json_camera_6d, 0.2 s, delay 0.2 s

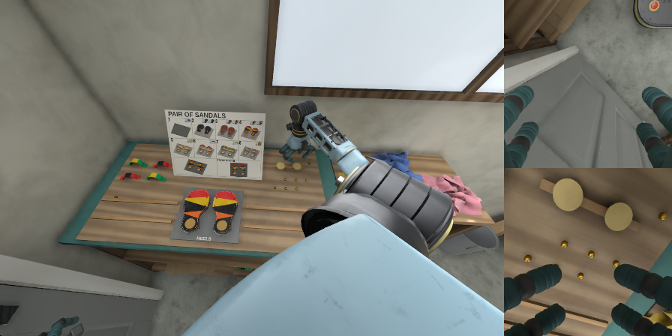R 186 -40 770, 6 67 74, 94 -30 19, 37, tips 19 -27 111, 19 27 111, -19 27 111, -19 -26 111. L -427 432 429, -12 51 85, 66 68 -31, 92, tips 18 54 131, 19 -54 131, -19 -55 131, -19 54 131. Base. Head -42 52. Camera 1567, 0 -62 -79
{"right": {"position": [0.186, -0.040, 0.770], "rotation": [-0.347, -0.679, 0.647, 0.936, -0.298, 0.189], "gripper": 0.037, "thumb": [0.019, -0.027, 0.111], "index": [0.019, 0.027, 0.111], "middle": [-0.019, 0.027, 0.111], "ring": [-0.019, -0.026, 0.111]}, "left": {"position": [-0.427, 0.432, 0.429], "rotation": [0.741, -0.527, 0.417, 0.661, 0.682, -0.312], "gripper": 0.092, "thumb": [0.018, 0.054, 0.131], "index": [0.019, -0.054, 0.131], "middle": [-0.019, -0.055, 0.131], "ring": [-0.019, 0.054, 0.131]}, "base": [0.000, 0.000, 0.000], "head": [-0.740, 0.903]}

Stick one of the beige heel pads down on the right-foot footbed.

{"right": {"position": [0.221, -0.022, 0.841], "rotation": [0.060, -0.712, 0.699, 0.998, 0.048, -0.036], "gripper": 0.037, "thumb": [0.019, -0.027, 0.111], "index": [0.019, 0.027, 0.111], "middle": [-0.019, 0.027, 0.111], "ring": [-0.019, -0.027, 0.111]}, "left": {"position": [-0.427, 0.432, 0.429], "rotation": [0.740, -0.526, 0.418, 0.661, 0.682, -0.313], "gripper": 0.092, "thumb": [0.018, 0.054, 0.131], "index": [0.019, -0.055, 0.131], "middle": [-0.019, -0.054, 0.131], "ring": [-0.019, 0.054, 0.131]}, "base": [0.000, 0.000, 0.000], "head": [-0.739, 0.903]}
